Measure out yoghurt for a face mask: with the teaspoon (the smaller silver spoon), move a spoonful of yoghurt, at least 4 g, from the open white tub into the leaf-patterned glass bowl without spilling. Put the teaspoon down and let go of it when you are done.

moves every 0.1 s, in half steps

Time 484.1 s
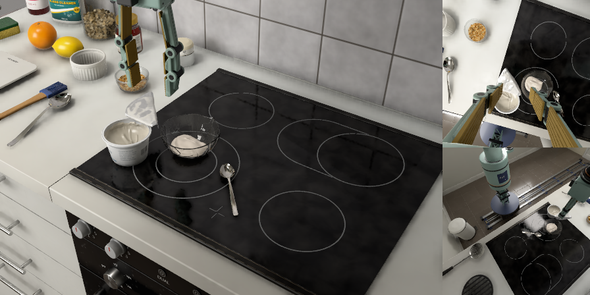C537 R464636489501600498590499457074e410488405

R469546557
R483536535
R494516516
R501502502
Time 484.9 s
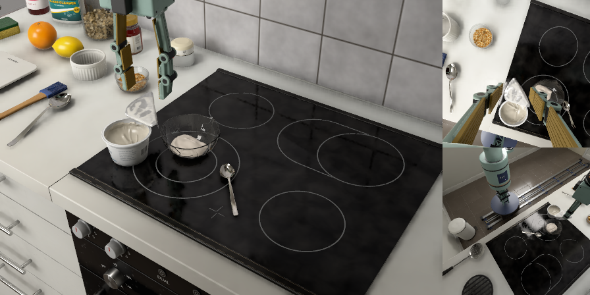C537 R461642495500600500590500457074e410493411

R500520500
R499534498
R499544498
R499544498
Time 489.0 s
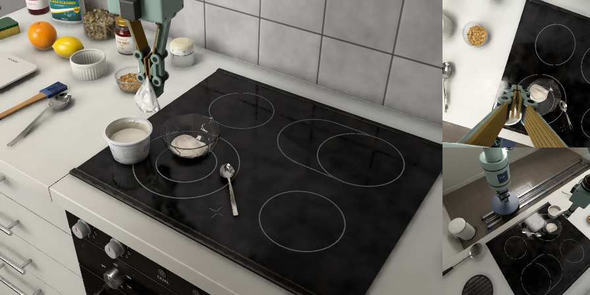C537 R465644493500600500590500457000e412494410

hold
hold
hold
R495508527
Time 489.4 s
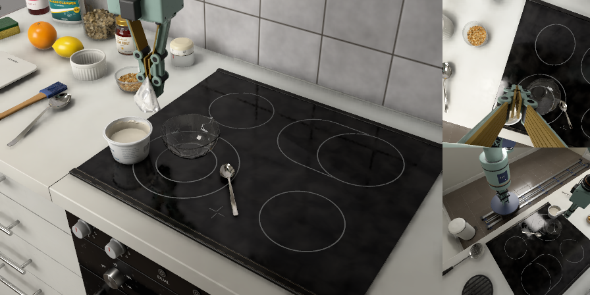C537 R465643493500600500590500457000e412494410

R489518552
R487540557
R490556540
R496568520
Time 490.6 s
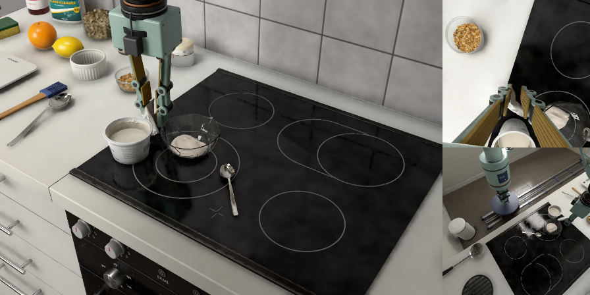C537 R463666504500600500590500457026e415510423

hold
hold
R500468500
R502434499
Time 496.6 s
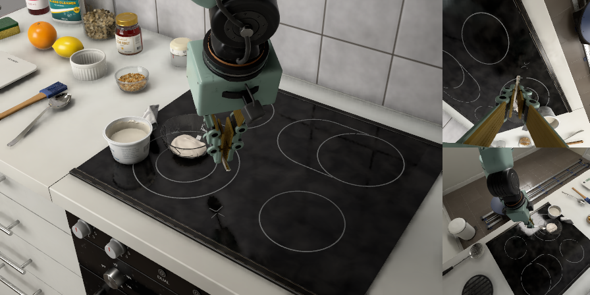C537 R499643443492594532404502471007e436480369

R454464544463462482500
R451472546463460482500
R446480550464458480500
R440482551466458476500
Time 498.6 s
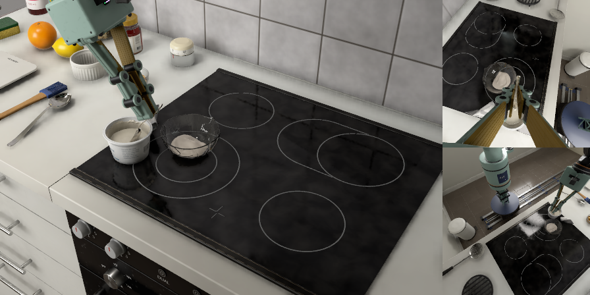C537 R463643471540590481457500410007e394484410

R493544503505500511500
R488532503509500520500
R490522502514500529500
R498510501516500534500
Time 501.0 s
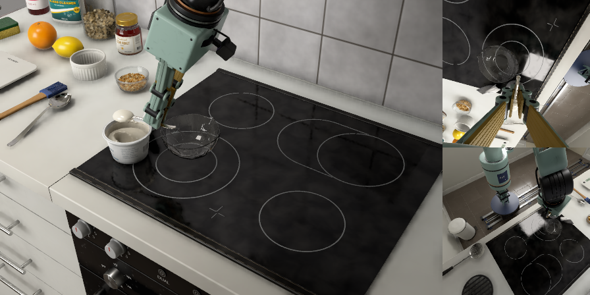C537 R469643468466593516457500410007e432490390

R524496504497500495500
R549494505495500489500
R565492507493500486500
R567494506493500486500
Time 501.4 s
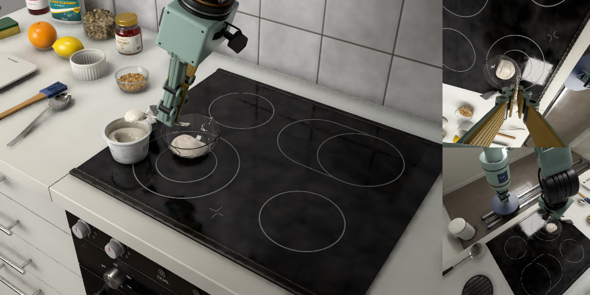C537 R477642469471595513457500410007e433492391

R567492506492500484500
R567494506494500483500
R563492507492500479500
R557492508491500476500
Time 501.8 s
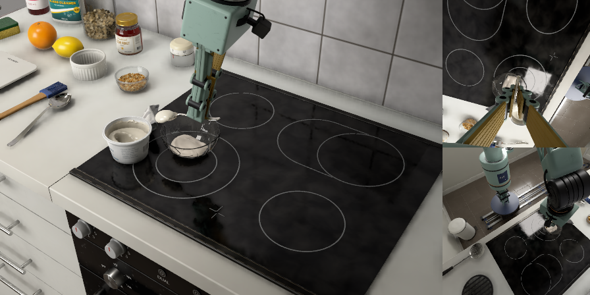C537 R491640470481598508457499410007e435495393

R536492510487500468500
R514492511485500463500
R494492512483500459500
R486492513481500460500
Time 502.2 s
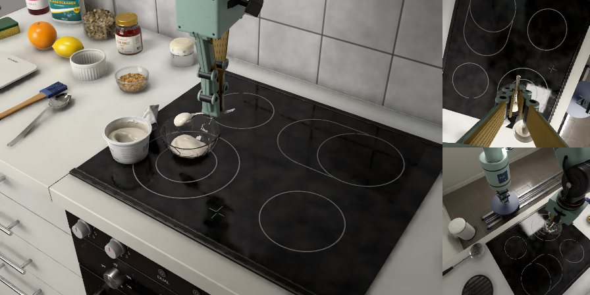C537 R495639472502600499457500410007e427492397

R479498512480500463500
R475498512482500462500
R473500513482500462500
R471500514482498462500
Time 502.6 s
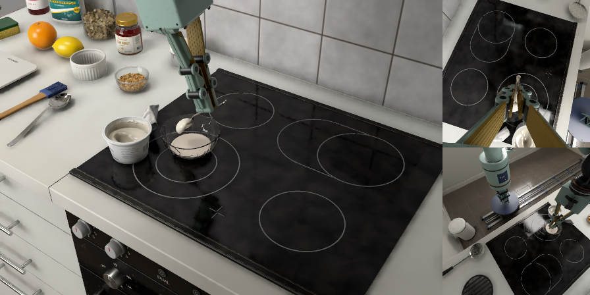C537 R491639474527595487457500410007e414490405

R469506515481498465500
R467508515483500464500
R467510515482500462500
R467514515482500462500
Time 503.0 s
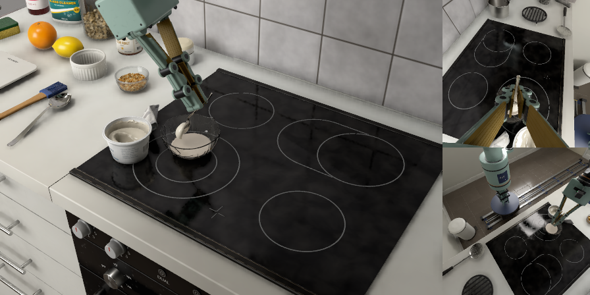C537 R485640477549584477457500410007e402493416

R467520515482500462500
R469520515483500464500
R478520510485500469500
R493518503489500477500
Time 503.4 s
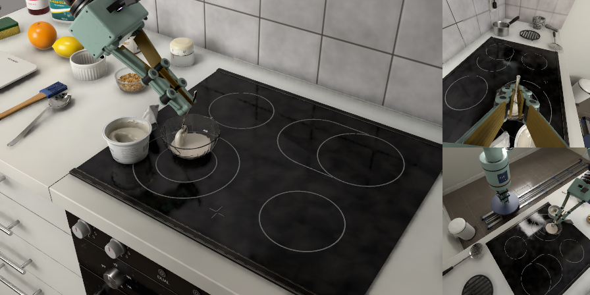C537 R479644480567567468457501410007e393503429

R513512494
R528506484498500501500
R537500480502500510500
R540498481507500514500
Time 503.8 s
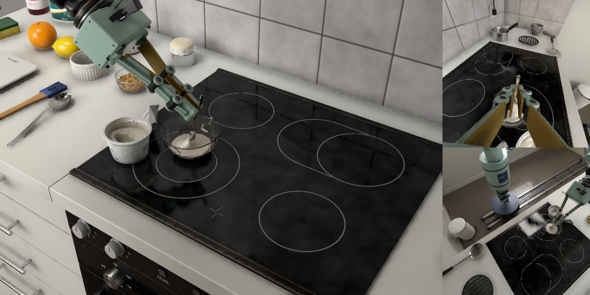C537 R484645477569564466457499410007e395506430

R538488482509500520500
R535478481513500527500
R532474483516500534500
R529476486520500537500
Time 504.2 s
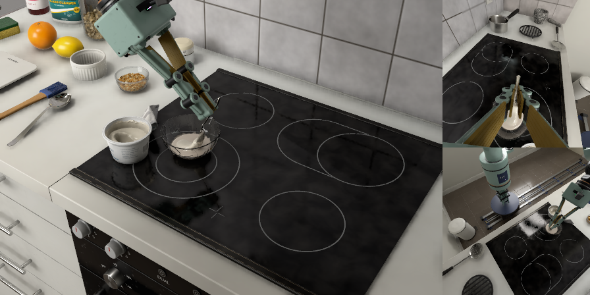C537 R491642474557577472457499410007e403498419

R523488491520500537500
R512500497517500536500
R504514500517500536500
R500524500517500536500
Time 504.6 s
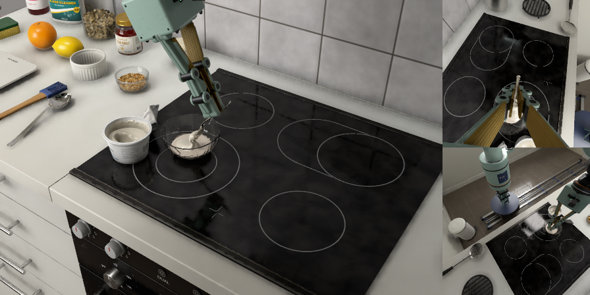C537 R494641472536592482457499410007e413493409

R502534499519500535500
R504542498518500533500
R508548498516500528500
R508548498513500523500
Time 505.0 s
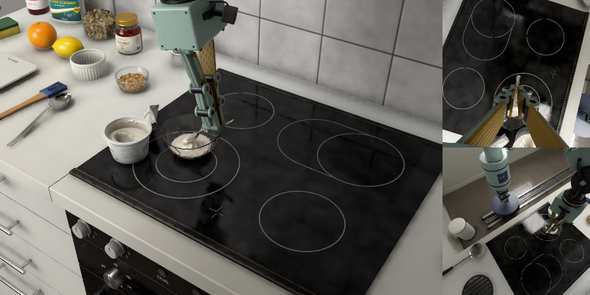C537 R495649472515599492457499410007e424496404

R505532497509500514500
hold
hold
hold
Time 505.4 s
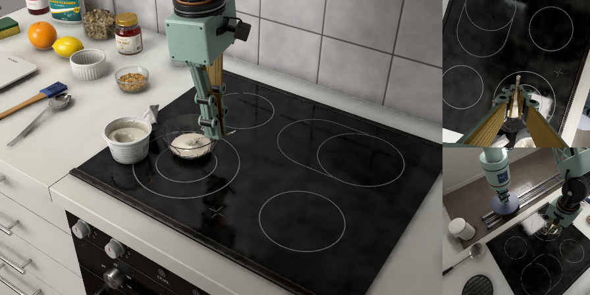C537 R496653472509600496457501410007e428498403

hold
hold
hold
hold
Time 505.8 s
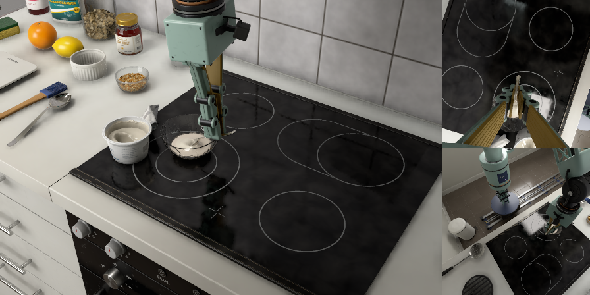C537 R496653472509600496457500410007e428498403

hold
hold
hold
R500500500500500500521
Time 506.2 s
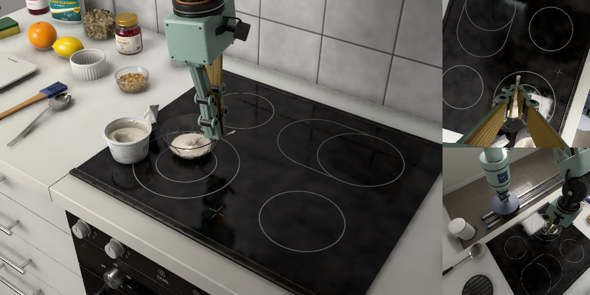C537 R496653472509600496457500410007e428498403

hold
hold
hold
hold
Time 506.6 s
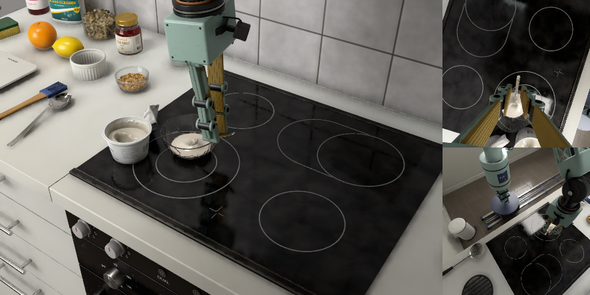C537 R496653472509600496457500410028e428498403

hold
R497488499
R496462500
R493438499
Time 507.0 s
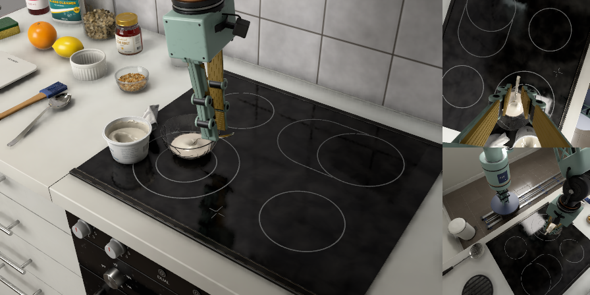C537 R495650472509600496457501410028e426496402

R488430494
R479434479
R463438451
R454444431
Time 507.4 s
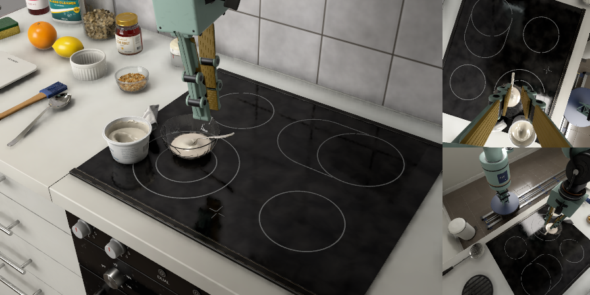C537 R491636467509599497457501410028e420486395

R448448418
R450458424
R458466436
R473478457
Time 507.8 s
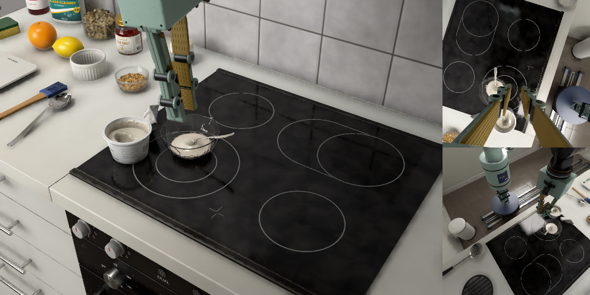C537 R481627452510599498457503410028e411472382

R487490482495500504500
hold
R501502502
hold
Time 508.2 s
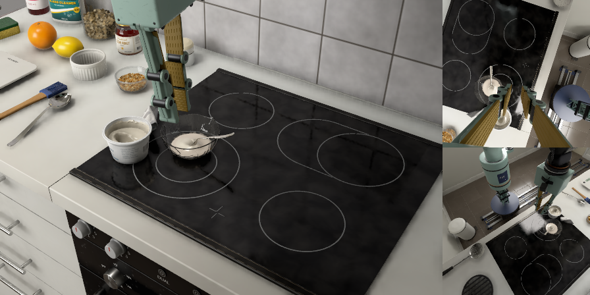C537 R479626450509600496457501410028e410471381

hold
hold
hold
hold
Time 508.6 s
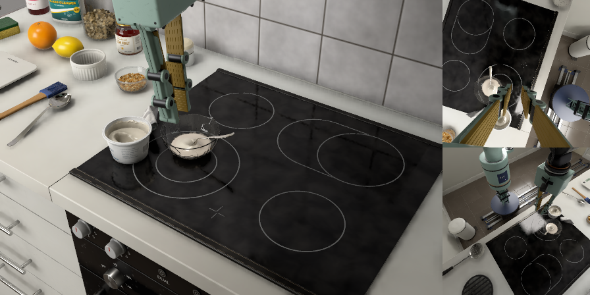C537 R479626450508600496457500410028e410471381

hold
hold
hold
hold
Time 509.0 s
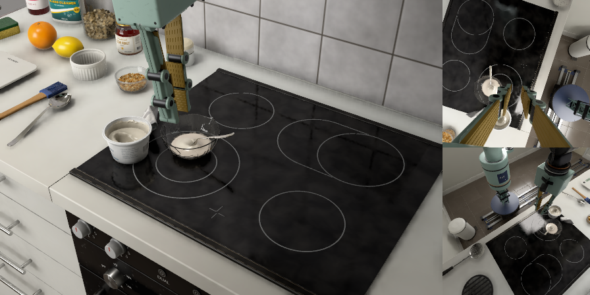C537 R479626450508600496457500410028e410471381

hold
hold
hold
hold
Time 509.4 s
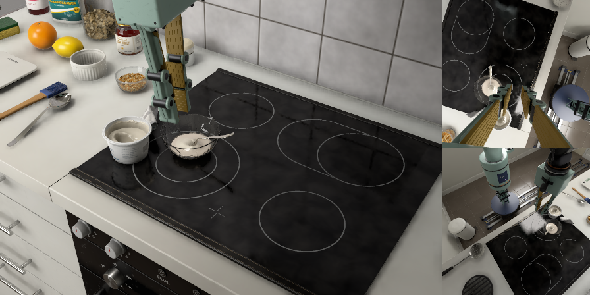C537 R479626450508600496457500410028e410471381

done
